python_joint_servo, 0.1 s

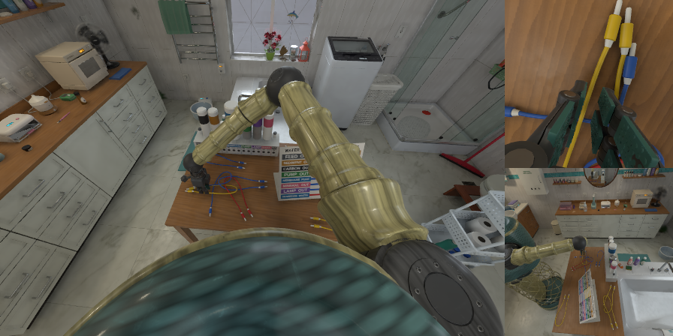R joints 95 9 47 95 -89 -48 16, 671 73 843, 2 1 -100, 92 -38 1, 18. Torso joints 822. Base. Head -18 52. Camera 121 -24 1663, 59 -19 -79, -31 -95 0
arm.servo_j([1.665, 0.164, 0.828, 1.664, -1.549, -0.831, 0.284])
arm.gripper.move(0.018)
torso.move(0.822)
base.move(0.000, 0.000, 0.000)
head.move(-0.312, 0.908)

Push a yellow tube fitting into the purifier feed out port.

arm.servo_j([1.639, 0.160, 0.823, 1.645, -1.570, -0.822, 0.287])
torso.move(0.819)
